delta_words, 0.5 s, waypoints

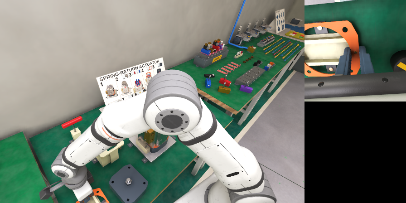R -193 687 238, 5 100 -6, -68 8 73, 14. Base. Camera 1451, 5 65 76, 100 -8 0

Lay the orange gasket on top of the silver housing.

R right 24 up 122 away 35 close 6
